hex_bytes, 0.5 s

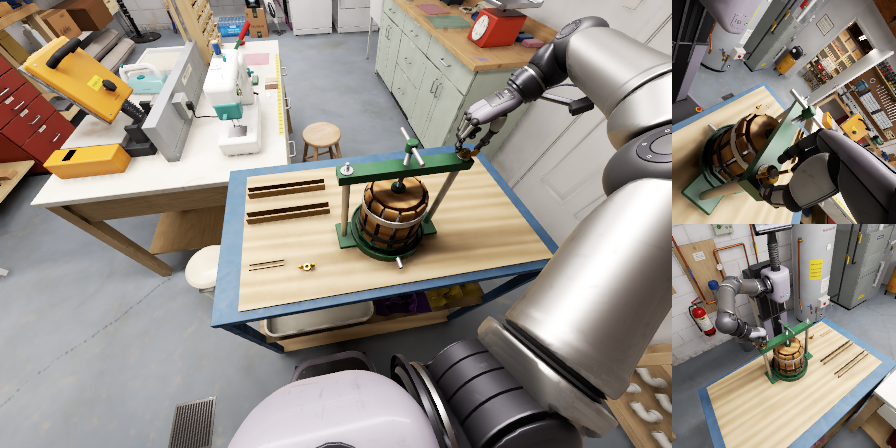R 290 318 418, 0 100 0, -99 0 -11, 18, tips 13 18 105, 13 62 106, 6 37 62, -8 34 55. Base. Head -10 56. Camera 1487, 0 83 56, 100 0 0

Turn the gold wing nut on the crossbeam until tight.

7FE7FE817800800800CFB7F38217FA8017DC7FB800800800800800800800800800800800
